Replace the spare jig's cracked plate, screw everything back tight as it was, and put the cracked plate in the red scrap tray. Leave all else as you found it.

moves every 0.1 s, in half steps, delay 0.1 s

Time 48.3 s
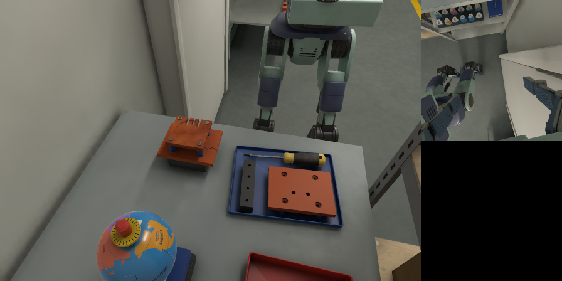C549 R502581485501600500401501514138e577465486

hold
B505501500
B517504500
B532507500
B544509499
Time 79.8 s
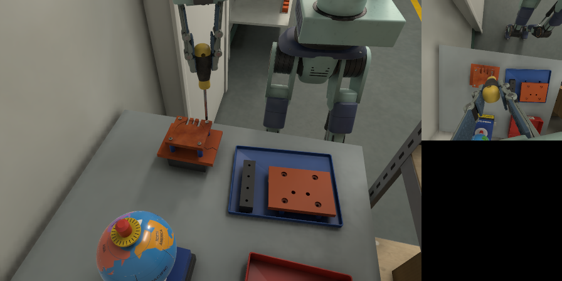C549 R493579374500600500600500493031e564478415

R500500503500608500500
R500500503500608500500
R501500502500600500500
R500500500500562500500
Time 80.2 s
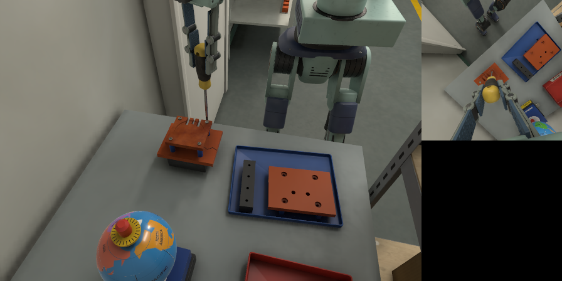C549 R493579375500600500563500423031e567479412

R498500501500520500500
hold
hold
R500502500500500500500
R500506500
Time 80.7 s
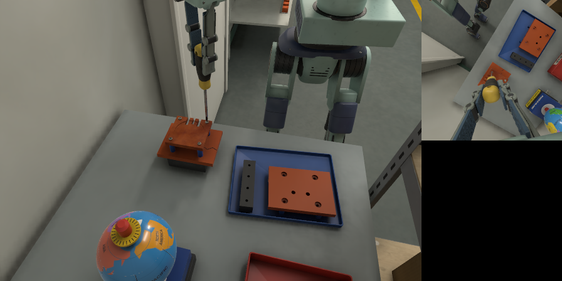C549 R492579375500600500556500417031e567480411

R500510500
R500510500500494500500
R500506500500456500500
R500504500501416502500
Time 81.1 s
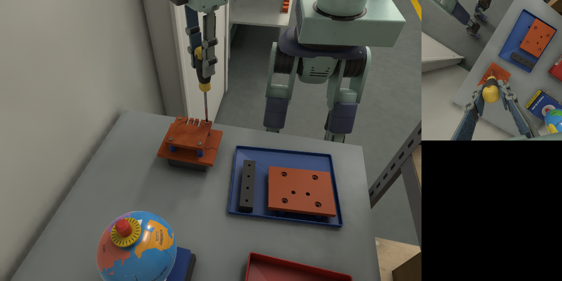C549 R492581375500600500561500421031e566480412

R499504498501400502500
R499504498500394500500
R500504500500394500500
R502504499501396502500
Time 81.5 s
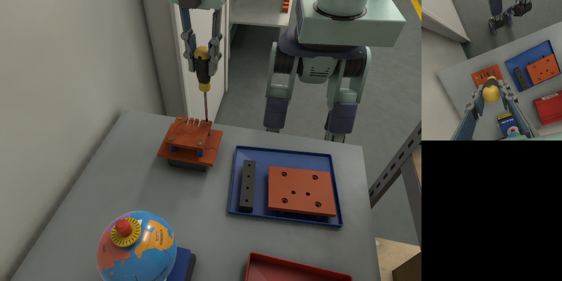C549 R492581374500600500599500484031e563478416

R502504499501396502500
R500504500501396502500
R500504500501394502500
R500504500501392502500
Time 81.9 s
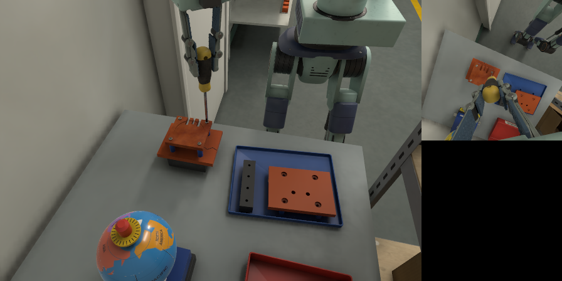C549 R493581374500600500581500559031e561477419

R500504500501394502500
R500504503501394502500
R500504503501394502500
R500504503501396502500
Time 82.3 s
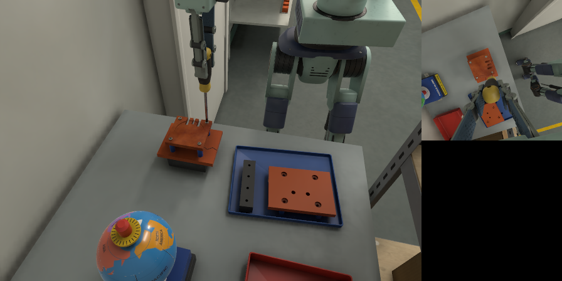C549 R494581374500600500514500599031e559477423

R498504501501396502500
R498502501501396502500
R498502501501396502500e485500520
R500502503501396502500
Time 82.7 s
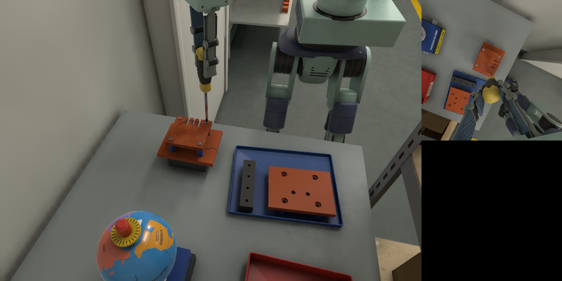C549 R494581375500600500439500579031e556476426

R498502504501396502500
R497504502501394502500
R497502502501394502500
R497502502501396502500
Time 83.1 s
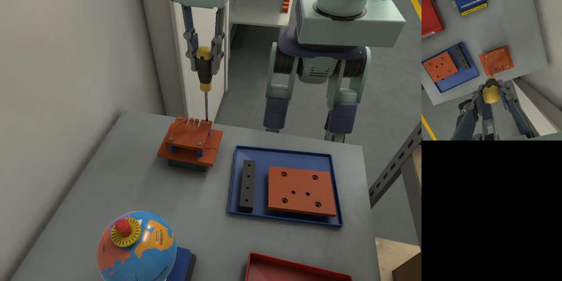C549 R494581375500600500401500511031e554476430

R498502501501398502500
R497502500501394502500
R497504500501394502500
R497504500501398502500
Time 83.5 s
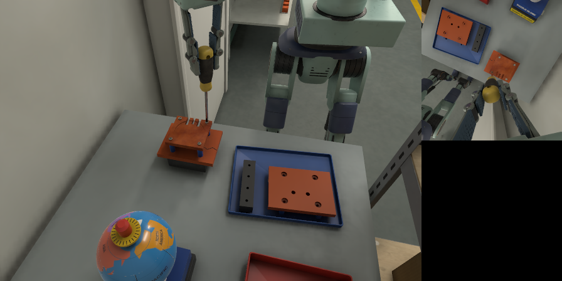C549 R493581375500600500422500437031e551477433

R497504500501396502500
R497504500500398500500
R497504500500396500500
R497504500501396502500e479506519
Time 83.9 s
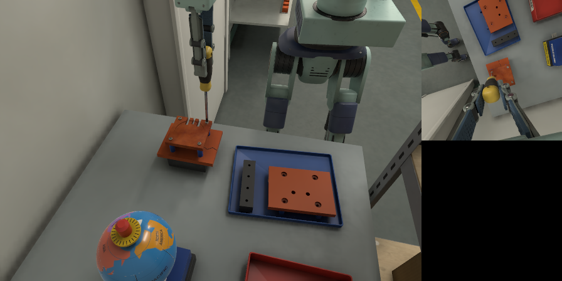C549 R493581375500600500490500400031e548478436

R499504498501396502500
R497502500500404500500
R497494500
R500488500500500500500
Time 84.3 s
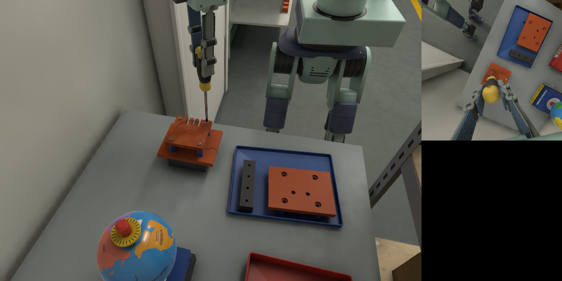C549 R493580375500600499558499418031e544479439

R501488502501550502500
R503494500500586500500
R500498500500602500500
R501500502500600500500
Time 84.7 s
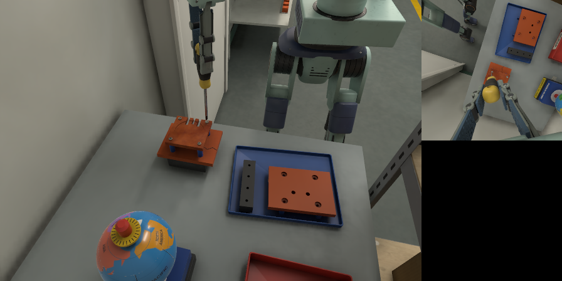C549 R493579375500600500517500401031e548477437

R501500502499602498500
R503500500499604498500
R503498500500602500500
R503498500500602500500
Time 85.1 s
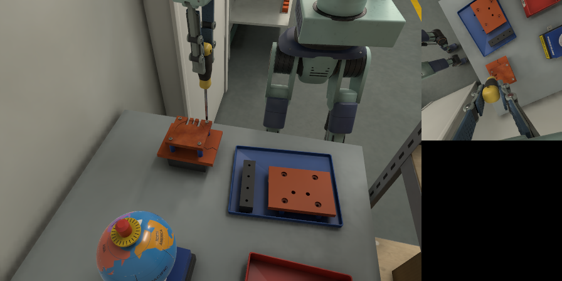C549 R493579376500600500442500419031e551476433

R502500499500602500500
R502500499500602500500
R502500499500602500500
R502500499497604500500
